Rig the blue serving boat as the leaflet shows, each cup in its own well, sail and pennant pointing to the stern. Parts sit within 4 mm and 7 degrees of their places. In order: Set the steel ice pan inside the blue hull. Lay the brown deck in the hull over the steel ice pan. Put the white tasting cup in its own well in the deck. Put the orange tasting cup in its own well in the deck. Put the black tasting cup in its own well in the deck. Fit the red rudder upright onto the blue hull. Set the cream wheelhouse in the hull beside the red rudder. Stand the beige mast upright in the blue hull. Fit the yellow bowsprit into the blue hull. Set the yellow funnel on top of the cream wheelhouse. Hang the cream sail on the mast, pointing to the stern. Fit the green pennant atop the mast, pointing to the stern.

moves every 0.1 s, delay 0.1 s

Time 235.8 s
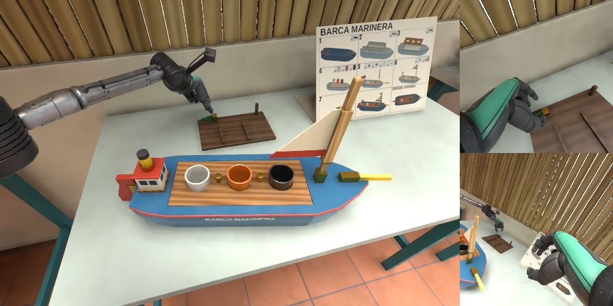C546 R618530324452584527459451577035t515522624i524572625m506572626r490540566l478539559e627546228 L481599398539592507520499402023t515480624i515426625m506457574r490460566l478461560e419544300 E509537

hold
hold
L501507500
L503514501
L504518502e508504502
L504516502
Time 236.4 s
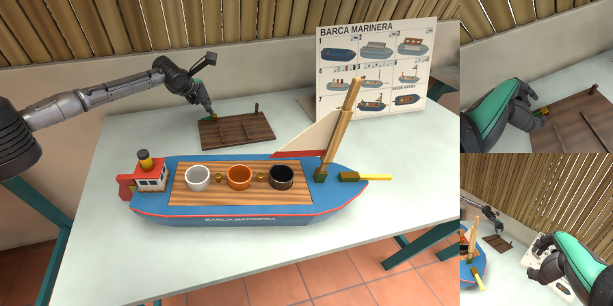C546 R618530324452584527459451577035t515522624i524572625m506572626r490540566l478539559e627546228 L482602398539592507520499402023t515480624i515426625m506457574r490460566l478461560e421545301 E509537

L504514501
L503515500500499500500
L504513500
L503511500
L501507500
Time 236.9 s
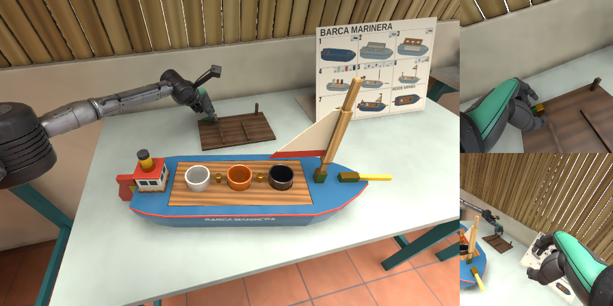C546 R618531324452584527459451577035t515522624i524572625m506572626r490540566l478539559e627546228 L484611399539592507521499402023t515480624i515426625m506457574r490460566l478461560e425548301 E509537

hold
L500499500
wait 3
Lt500495500i500504500
hold
Lt500495500
